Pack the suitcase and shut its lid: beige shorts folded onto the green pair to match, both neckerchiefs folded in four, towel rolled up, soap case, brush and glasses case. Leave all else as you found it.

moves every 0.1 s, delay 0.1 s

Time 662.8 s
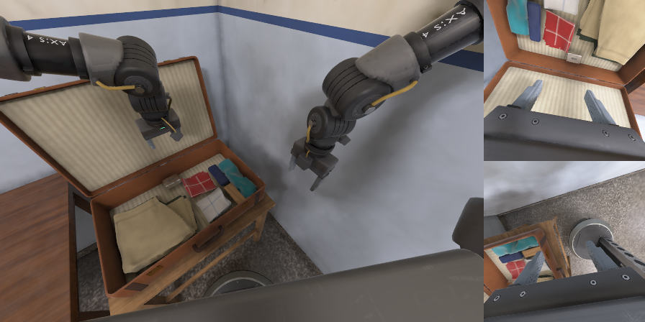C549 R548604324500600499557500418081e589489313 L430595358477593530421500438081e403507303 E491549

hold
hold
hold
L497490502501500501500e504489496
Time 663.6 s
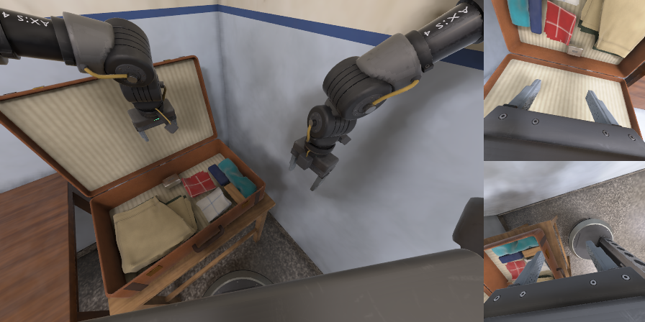C549 R548604324500600499557500418081e589488313 L427585360473590534421500438092e404500299 E491549

L480455516508500506505
L479459518507500506500
L478461520507499506504
L477463521507499506500
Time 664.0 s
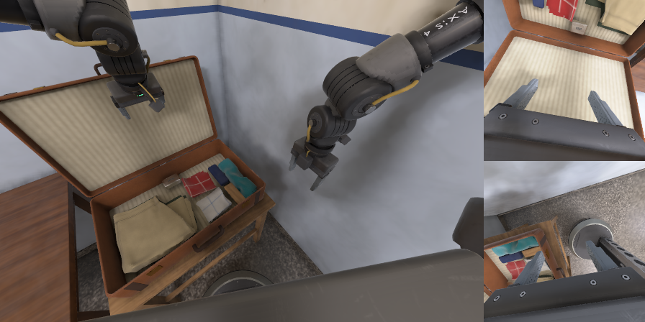C549 R548604324500600499557500418081e589488313 L419567367466584543421500439101e404492294 E491549

L477465521507500506500
L475467523507500506500e502491493
L474469525507500505505e503494495
L472471528507500505500e502498499
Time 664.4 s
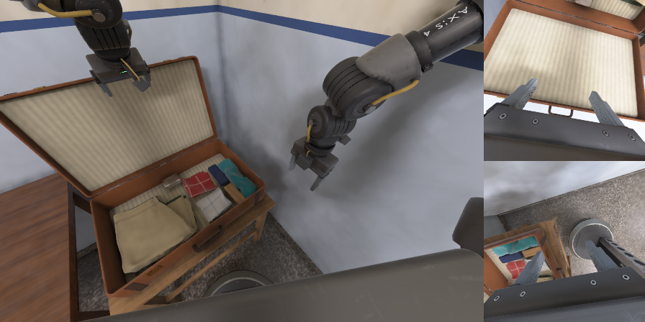C549 R548604324500600499557500418081e589488313 L409553376460576550421500438106e405489291 E491549

L471473529507500505500e501502502
L469475532507500505500
L468477533507500505504e499512510
L473482528505500504500e496516511
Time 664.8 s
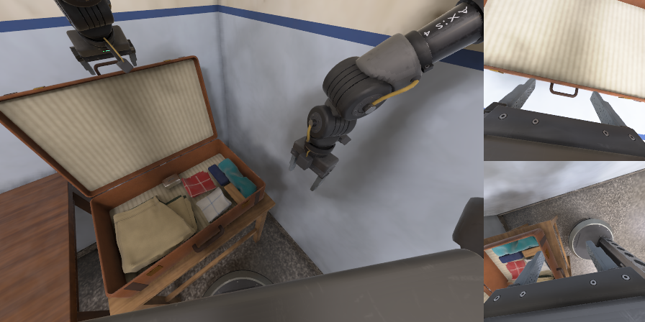C549 R548604324500600499557500418081e589488313 L397542388455569557422500438110e406489292 E491549

L479487520504500503500e496514510
L489494511e497509505
L496498504
hold
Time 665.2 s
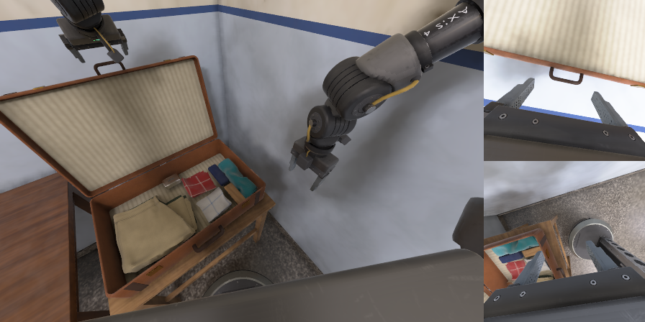C549 R548604324500600499557500418081e589488313 L390538395453565560421500438110e406494295 E491549

hold
hold
L500499500502498498496
L500499499503495495489
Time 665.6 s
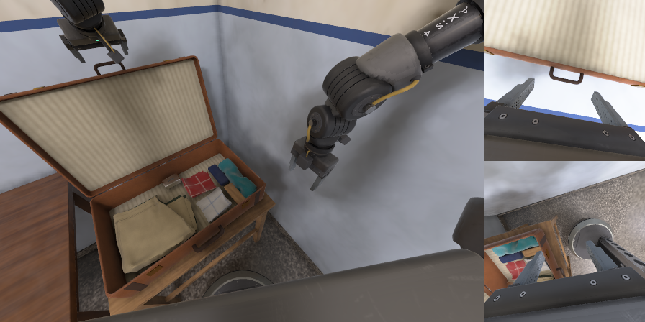C549 R548604324500600499557500418081e589488313 L389538395453565560422500438110e405494296 E491549

L499498499505491492500
L499498499507489490481
L499498499508488489500
L498499499507487488493
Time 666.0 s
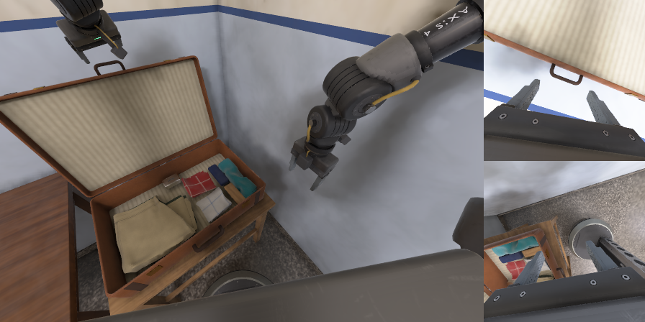C549 R548604324500600499557500417081e589488313 L389537395453565559431514429091e405495296 E491549

L498499499507487488500
L499499500507488489492
L498499499507488489500
L498499500507487489493
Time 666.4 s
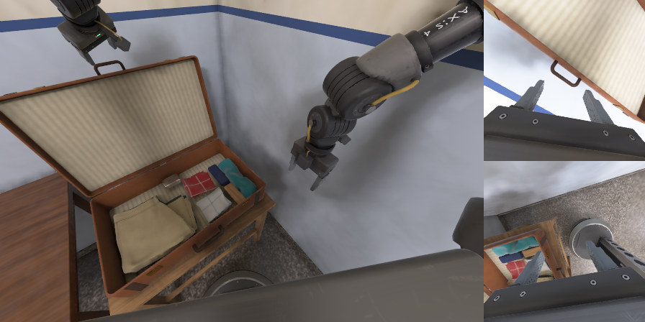C549 R548604324500600499557500418081e589488313 L388537395453567558448532421076e405496297 E491549

L498499500508487488500
L499500500508487488492
L499500500508488489500
L499499501507488489493
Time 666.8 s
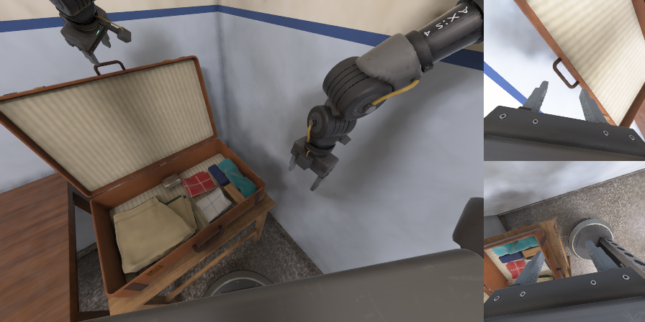C549 R548604324500600499557500418081e589488313 L388537395454568557470548418061e405498298 E491549

L498499501507488489500
L498500501507487488492
L498501502507487489500
L499500502507488489493
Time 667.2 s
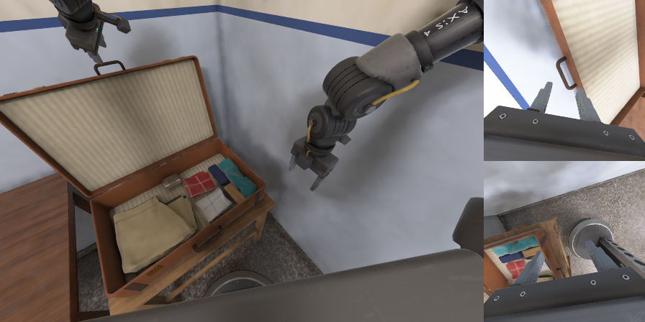C549 R548604324500600499557500418081e589488313 L387537395455570556492559420046e405499299 E491549

L499500502508488489500
L498500502508487488494
L496503504507487488500
L495507506506487489494
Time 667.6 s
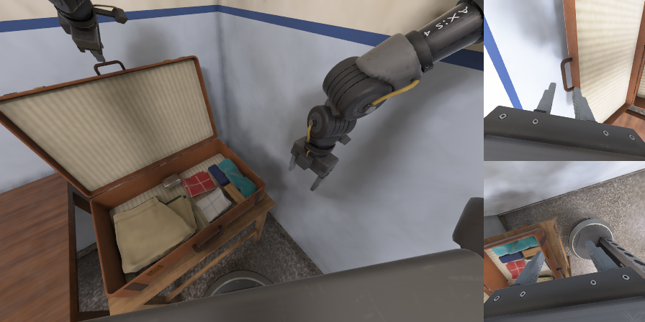C549 R548604324500600499557500418081e589488313 L386537396456571555517567427033e406501300 E491549

L494511509506487489500
L493512510506487490497
L493511509505490491500
L494508506504492493500
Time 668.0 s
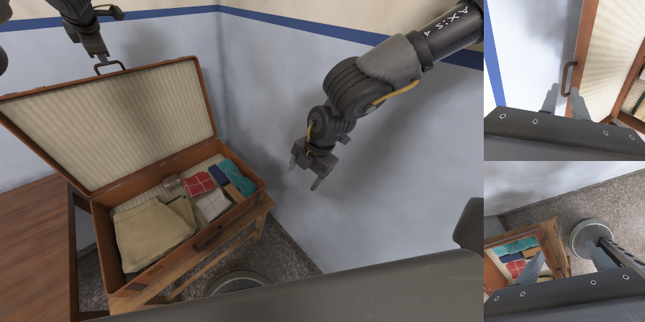C549 R548604324500600499557500418081e589488313 L384541400457573554539568438024e409505304 E491549

L497504503
hold
hold
hold
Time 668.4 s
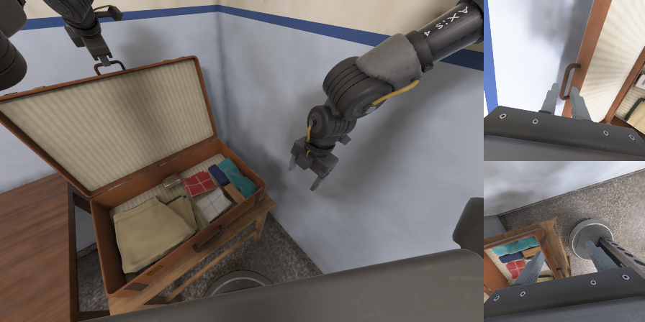C549 R548604324500600499557500418081e589488313 L383543401458574553545568442024e412508306 E491549

hold
L498502501
L497504502
L497506505
L496508506
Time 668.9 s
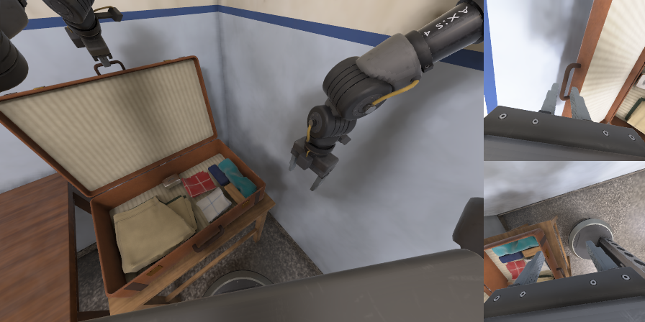C549 R548604324500600499557500418081e589488313 L382544401458573553545568442024e412508307 E491549

L495509507
L494509507
L494510507
L495509507
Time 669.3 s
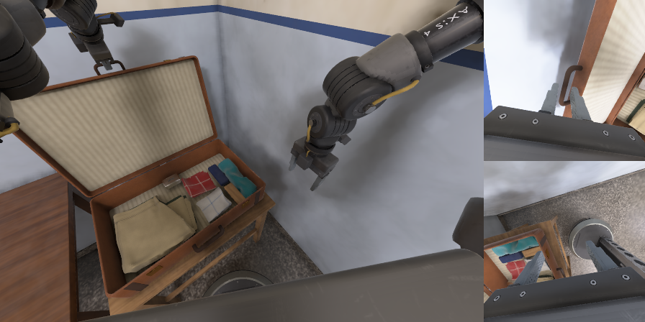C549 R548604324500600499557500418081e589488313 L380547404458574553545568442024e416512309 E491549

L496507505
L498504504
L498503503
hold
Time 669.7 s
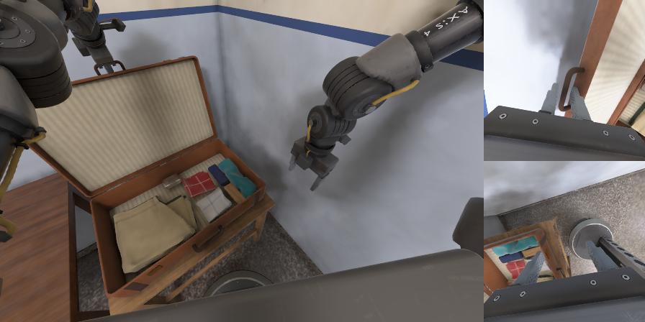C549 R547604324500600499557500418081e589488313 L379550406458573554545568442024e420516312 E491549

hold
hold
hold
L499503501500500500495e494497498
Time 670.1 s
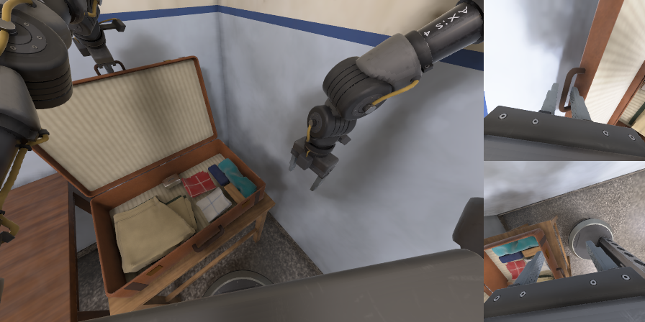C549 R547604324500600499557500418081e589488313 L378550406458573554545568442024e421517312 E491549

Le491496497
L499503501
L499501500500499500495
hold
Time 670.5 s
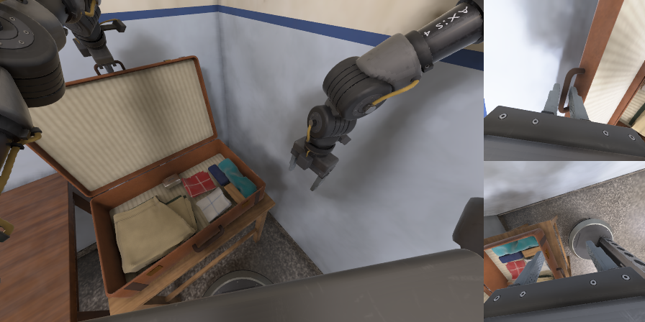C549 R548604324500600499557500418081e589488313 L378550406458573554545568442014e419516311 E491549

L500500500500500500496
L500500500
L500500499500500500497
hold
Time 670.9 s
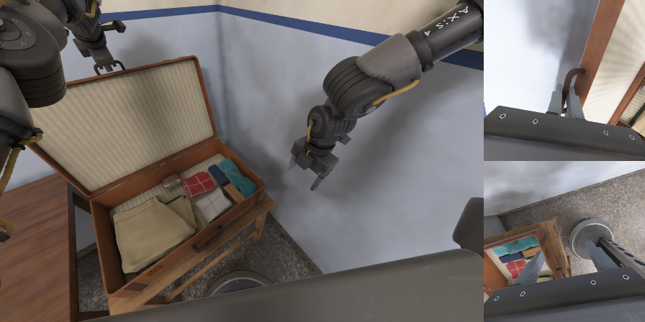C549 R548604324500600499557500418081e589488313 L378551406458573553545568442010e419516311 E491549

hold
hold
L503501495500499499500
L507498490
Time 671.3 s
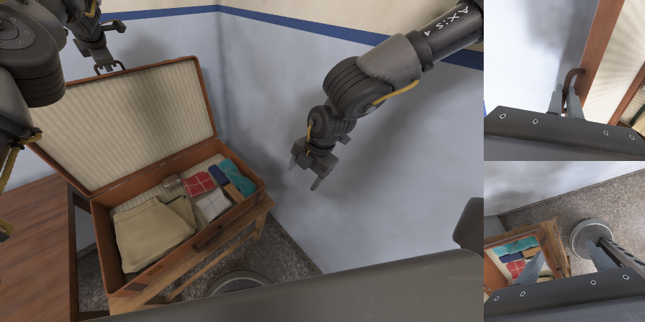C549 R548604324500600499557500418081e589488313 L378551406458573553545568442010e419516311 E491549

L511496486499500499500
L512496484
L514495482499500498500
L515495480
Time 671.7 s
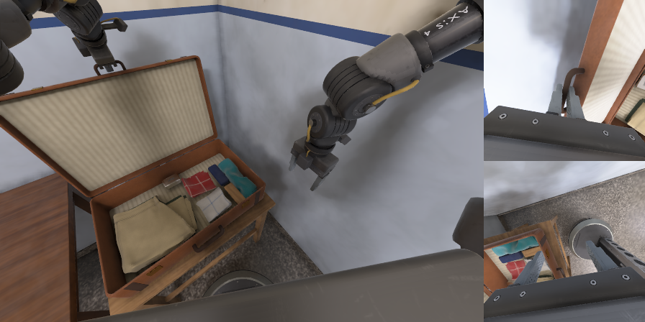C549 R548604324500600499557500418081e589488313 L383549401458574553545568442010e409509306 E491549

L516495479e484483485
L517495478499500498500e487481484
L518495476e490481484
L519496475499500498500e492482485
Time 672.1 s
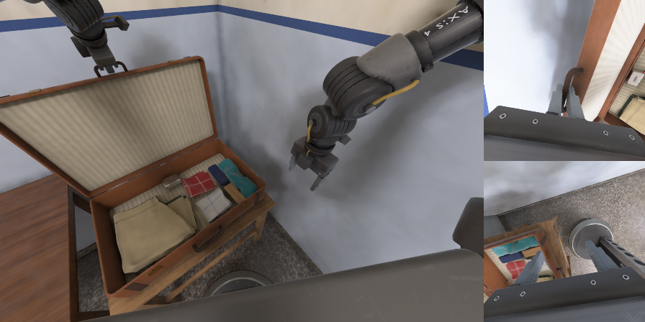C549 R548604324500600499557499418081e589489313 L389548393459575552546566441010e402503300 E491549

L519497475499500498500e494482485
L519497475e496482486
L519498475498500498500e498482486
L519499475e500482486
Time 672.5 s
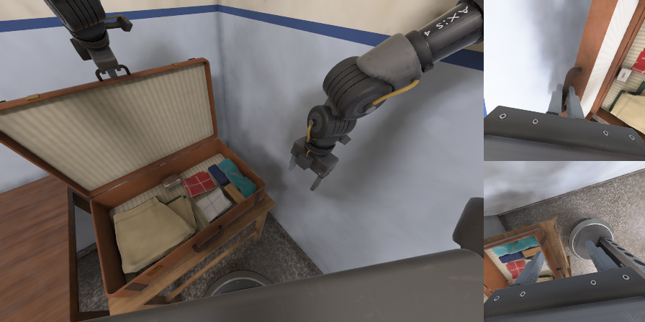C549 R548604324500600499557499418081e589488313 L397547383460576551547565440010e400496294 E491549

L519498474498500498500e502482485
L519499474498500498500e503483486
L518499476498500498500e504483487
L518500476e506483487
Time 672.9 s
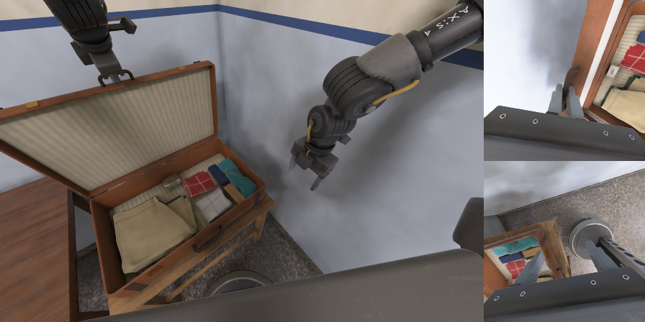C549 R548604324500600499557499418081e589488312 L404547373461578549548562438010e400489288 E491549

L517499477499500498500e507483487
L517500477e508485487
L515500479499500499500e506488490
L514500481499500499500e503492493
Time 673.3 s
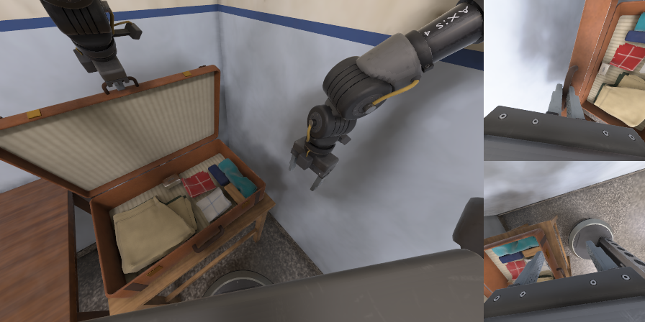C549 R548604324500600499557499418081e589488312 L411549365463580548549560437010e403483283 E491549

L512499483499500499500e501495496
L510499485499500499500e501496497
Le501497497
L503496494
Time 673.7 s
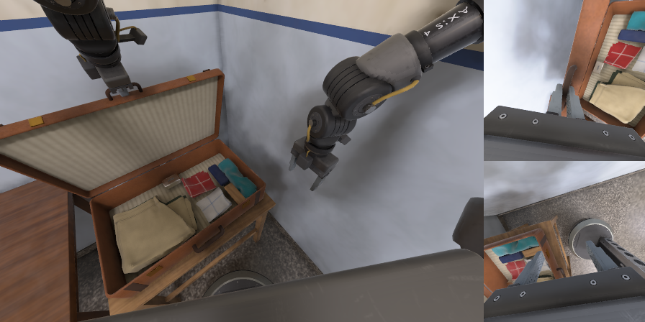C549 R548604324500600499557499418081e589488312 L415551360464581546550559436010e403481281 E491549

hold
hold
L504498493e503497498
L507501489499500499500e505495496
L511503484e507492494
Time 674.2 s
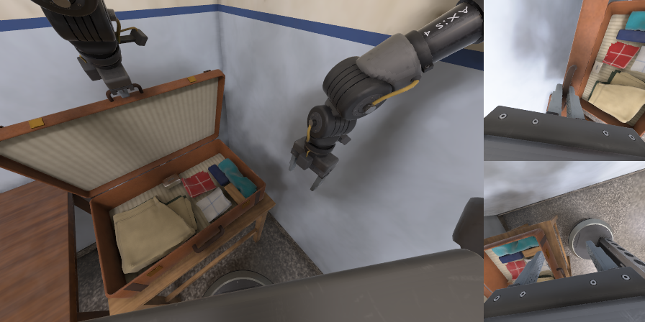C549 R548604324500600499557499418081e589488312 L416551359464581546550559436010e404480281 E491549

L512505482499500499500e507492494
L514506480499500499500e505494495
L515507479498500499500e504496497
L515509478498500499500e504497498
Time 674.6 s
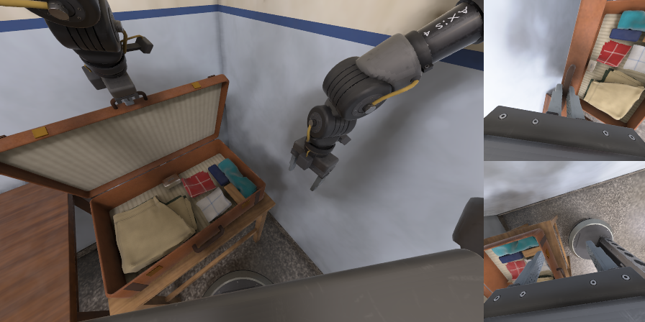C549 R548604324500600499557499418081e589488312 L421554352465582545551557436010e405478279 E491549

L516511478498500499500e504498499
L517513476498500499500e505498500
L517514476497500498500e506499501
L516515477e506499502
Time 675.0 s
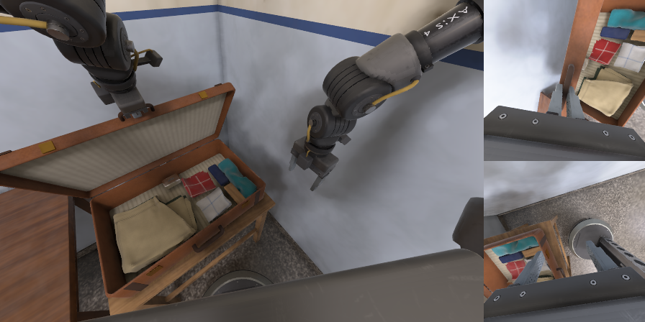C549 R547604324500600499557500418081e589488313 L428559344466583544552556435010e407477279 E491549

L516516477497500499500e507500503
L516517477497500499500e509500504
L516518477497500498500e509501505
L515518478e510502506
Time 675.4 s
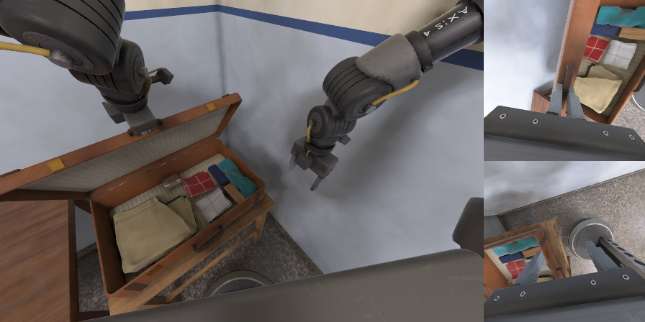C549 R547604324500600499557500418081e589488313 L435565335467585541553553434010e410476280 E491549

L514519479497501499500e511503507
L514519479497501499500
L513519480497500498500
L512519481497500499500
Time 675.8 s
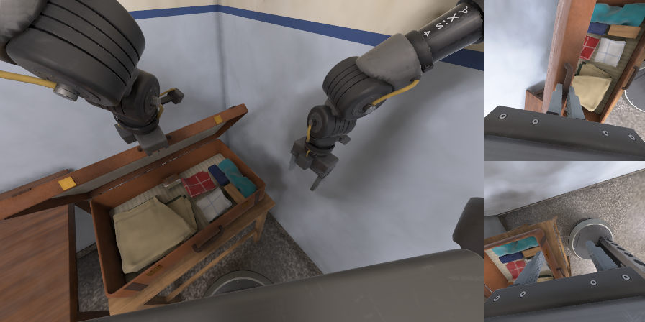C549 R547604324500600499557500418081e589488313 L441572327469586540554550432010e414477282 E491549

L510518483496500499500
L509518485
L508516486497501499500
L507515488497501499500
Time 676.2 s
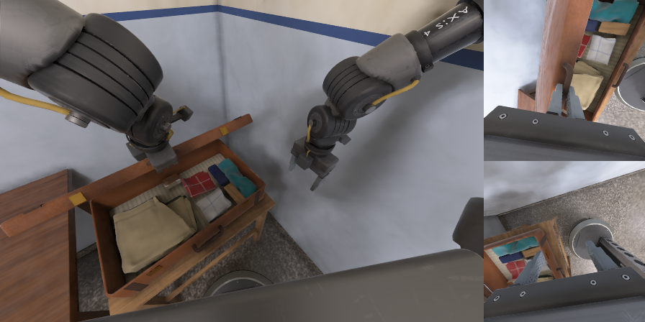C549 R547604324500600499557500418081e589488313 L446579321471588538555548431010e419479286 E491549

L506513490
L503508493
L500503497498500500500
hold
